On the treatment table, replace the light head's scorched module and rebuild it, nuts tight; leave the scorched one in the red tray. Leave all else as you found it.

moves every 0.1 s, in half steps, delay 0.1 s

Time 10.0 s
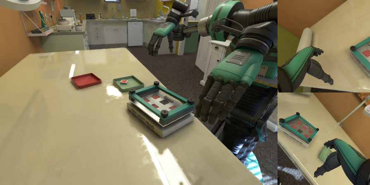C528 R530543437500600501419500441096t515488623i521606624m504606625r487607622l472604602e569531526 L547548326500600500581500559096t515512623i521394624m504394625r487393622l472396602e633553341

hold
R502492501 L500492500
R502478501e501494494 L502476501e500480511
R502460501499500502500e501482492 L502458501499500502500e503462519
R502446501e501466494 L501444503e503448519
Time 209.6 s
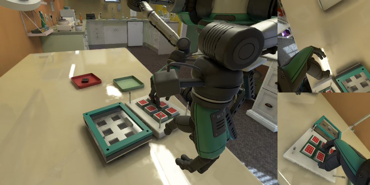C528 R524578381500600500418500443041t515519624i524574626m506575626r490540566l479539559e500485453 L521560306464577553457436563048t515485624i523422625m507421625r490460566l479461559e608490318

R500516500
R500510500
R500508500m500502500
hold
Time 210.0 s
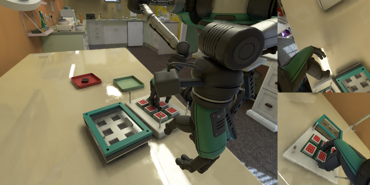C528 R524581381499600500418499443040t515519624i524574626m506573625r490540566l479539559e501487453 L521559306464577553457436563048t515485624i523422625m507421625r490460566l479461559e608490318

Rm501504501
hold
hold
Rm501505502
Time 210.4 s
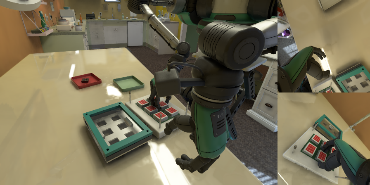C528 R524581381499600500418499443040t515519624i524574626m506572624r490540566l479539559e501487452 L521560306464577553457436563048t515485624i523422625m507421625r490460566l479461559e608490318

Rt500504500i500495500m500500501
Rt500505500i500494500m500497501
Rt500505500i500494500m500499501
Rt500501499i499498499m500501500
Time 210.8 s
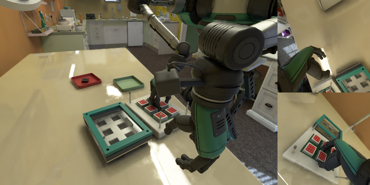C528 R524581381499600500418499443035t515521625i524571626m506571625r490540566l479539559e501487452 L521560306464577553457436563048t515485624i523422625m507421625r490460566l479461559e608490318

Rt501510498i499495498m500498499r500500498l500500499
Rt502517496i499491498m500495498r500500497l500500497
Rt502521495i499489498m500492498l501500497
Rr500500497
Rr500500497l501501498
Rl500500498
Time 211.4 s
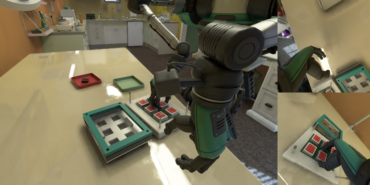C528 R524581381499600500418499443033t515523624i524570626m506570624r491540563l479539556e501487452 L521560306464577553457436563048t515485624i523422625m507421625r490460566l479461559e608490318

Rr500500497l500500498
R497504500l500500498
Rr499500497l500501498
hold
R500504500
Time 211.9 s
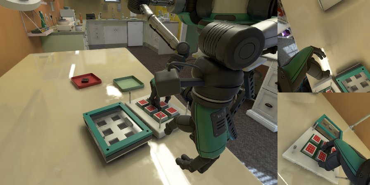C528 R524581381499600500418499443033t515523624i524570626m506570624r490540559l479540553e501487452 L521559306464577553457436563048t515485624i523422625m507421625r490460566l479461559e608490318

Rr500501498l500501498
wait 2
Rt501520495r500502499
R499502502
R499500502
hold
R500498500
hold
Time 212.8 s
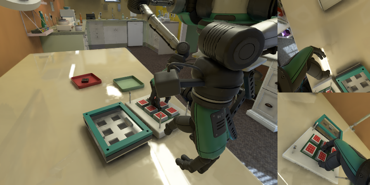C528 R524581381499600500418500443033t515523624i524570626m506570625r490543556l478541551e500487452 L521560306464577553457436563048t515485624i523422625m507421625r490460566l479461559e608490318

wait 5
Rt501514497i499492498m500495498
Rt500504500i500498500m500498500
Rt500499500i500501500m500501500
R500498500t500499500i500502500m500502500
Rt500499500i500502500m500502500
Rt500498500i500502500m500503500
hold
Rm500503500
R499498502
R499492502m500503501
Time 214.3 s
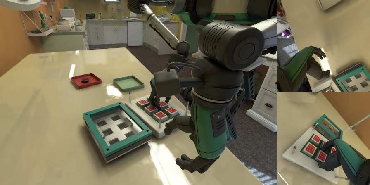C528 R524581381500600500418500443039t515519625i524574626m506572624r490543556l478541551e500487453 L521560306464577553457436563048t515485624i523422625m507421625r490460566l479461559e608490318

R500486500
R501482498i500501500m500500501r500499502l500499501
R502482501m500499500r500499504l500499503
R502488501r500497505l501498506
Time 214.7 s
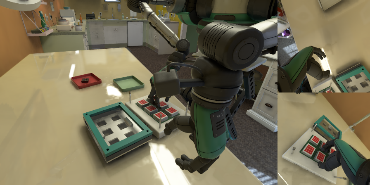C528 R524578381500600500418500443041t515519625i524574626m506575625r490542556l478541551e500485453 L521560306464577553457436563048t515485624i523422625m507421625r490460566l479461559e608490318

R500496500r500499506
hold
Rr500500504l500500502
R499498502t500497500i500503500m500503500l500500502
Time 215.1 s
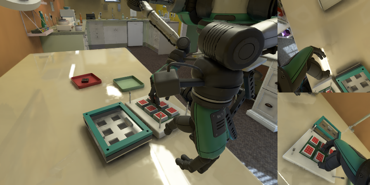C528 R524577381500600500418500443041t515519625i524575626m506574625r490540563l479539557e500484454 L521560306464577553457436563048t515485624i523422625m507421625r490460566l479461559e608490318

R498492503t500496500i500504500m500504500r500500502 L499500502
R495484507m500504500l500500502 L497502505
R490472510498502499500 L491506509502500501500
R484462513497506498500 L488508511
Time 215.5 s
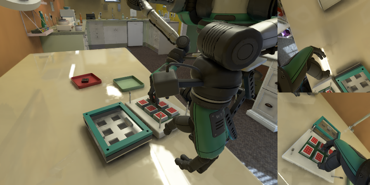C528 R523575382500600500418500443048t515516625i524578626m506578625r490540566l479539559e500483455 L521560307464577553457436563048t515485624i523422625m507421625r490460566l479461559e608491318

R466458513492516494500 L482512515502500501500
R452460510488528489500 L479514517502500501500
R435468506484544484500 L476516520503500502500
R421476501482556477500 L475518522503500502500
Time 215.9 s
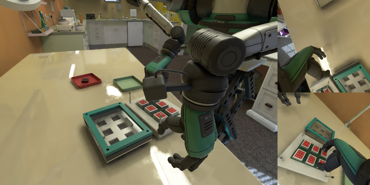C528 R517567384504600494412501453049t515515625i524579626m506579625r490540566l478539560e498479464 L517562309464576554457435563048t515485624i523422625m507421625r490460566l479461559e605492320

R410490496480566469500 L475520522503500502500
R402500490479572463500 L473518520503500502500
R396504488481574457500 L473518520503500502500
R396506488484574452500 L475518522
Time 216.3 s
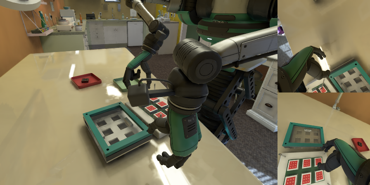C528 R498564383518595475402518498049t515515625i524579626m506579625r490540566l478539560e496483473 L511566314463574556458432561048t515485624i523422625m507421625r490460566l479461559e600495322

R397506487488572448500 L475518522503500502500
R403508486489566446500 L475518522
R414514484492556448500 L473518520503500502500
R428522484495544455500 L475518522503500502500
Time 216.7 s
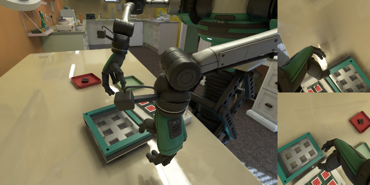C528 R477565379533581452427554542049t515515625i524579626m506579625r490540566l478539560e496490473 L506570319462572558459431559048t515485624i523422625m507421625r490460566l479461559e595498325

R448528483498532464500 L475520522503500502500
R465534483498524474500 L475518522
R485538482499514484500 L476516520502500504500
R499540484499506494500 L477514518
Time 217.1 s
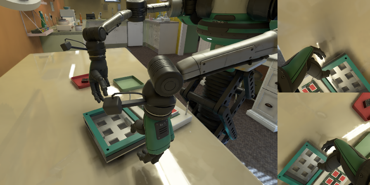C528 R466571375540569440458572556049t515515625i524579626m506579625r490540566l478539560e498499462 L500575323461570560460429558048t515485624i523422625m507421625r490460566l479461559e589501329

R505534486500502500500 L482512515502500501500
R506526492 L489508512502500501500
R503518495 L493506507
R503512495 L495502504
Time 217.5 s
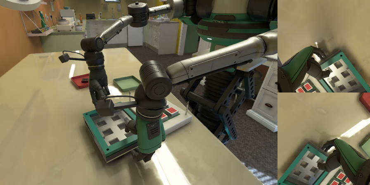C528 R466579373541568439462573557049t515515625i524579626m506579625r490540566l478539560e500503457 L496577326460569561462427557048t515485624i523422625m507421625r490460566l479461559e586504333

L498500503
L500500500
hold
hold
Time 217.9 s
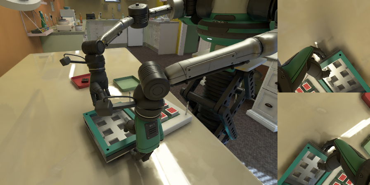C528 R466580372541568439462573557049t515515625i524579626m506579625r490540566l478539560e500504456 L495578327460568561462427557048t515485624i523422625m507421625r490460566l479461559e585504333

hold
R500502503 L500502500
R500506503 L500506500
R502512501 L498510503
R504514498 L497512505
R505514496 L494512508
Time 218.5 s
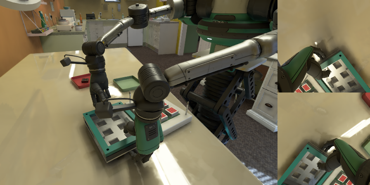C528 R466582372541568439462573557049t515515625i524579626m506579625r490540566l478539560e501505456 L495579327460568561462427557048t515485624i523422625m507421625r490460566l479461559e584505334

R506510492 L492510511
R508506489 L491506513
R508502489 L492502511
R509500491 L495500511
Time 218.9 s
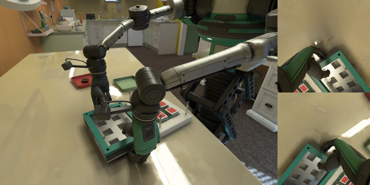C528 R468584371541568439462573557049t515515625i524579626m506579625r490540566l478539560e501506454 L493581329460569561462427557049t515485624i524421625m507421625r490460566l479461559e583506336

R507500490i499498499 L496500509m499501500
L495500507i500502500m499502500
Li500503500
Rm500498500 Li500504500
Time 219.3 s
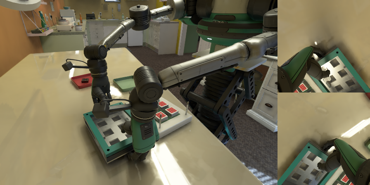C528 R468584370540569440462572557050t515515624i524580625m506580625r490540566l478539560e502506453 L493581330460569560462428557050t515485624i524419625m506421625r490460566l479461559e582506337

Ri500497500
Li500504500
Li500504500
R504498498 Li500505500
